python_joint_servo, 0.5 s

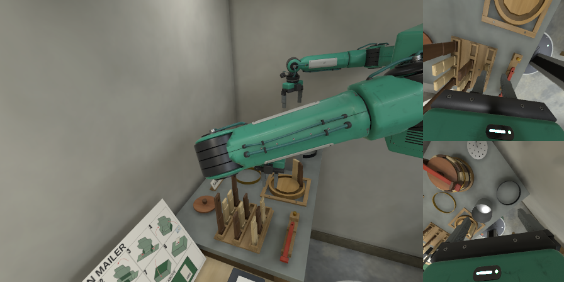R joints 78 49 -81 85 -99 89 -132, 662 -347 342, 0 -1 -100, -22 -97 1, 110. L joints 71 42 -104 114 -115 72 13, 460 167 183, 0 0 -100, -90 -43 0, 34. Torso joints 918. Base. Camera 26 809 770, 69 -58 -44, -68 -72 -11
right.servo_j([1.354, 0.859, -1.410, 1.477, -1.721, 1.554, -2.307])
right.gripper.move(0.110)
left.servo_j([1.234, 0.740, -1.807, 1.989, -2.006, 1.265, 0.218])
left.gripper.move(0.034)
torso.move(0.918)
base.move(0.000, 0.000, 0.000)

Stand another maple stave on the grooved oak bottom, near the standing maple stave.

right.servo_j([1.354, 0.857, -1.411, 1.475, -1.722, 1.554, -2.307])
left.servo_j([1.222, 0.853, -1.830, 1.983, -2.016, 1.203, 0.029])
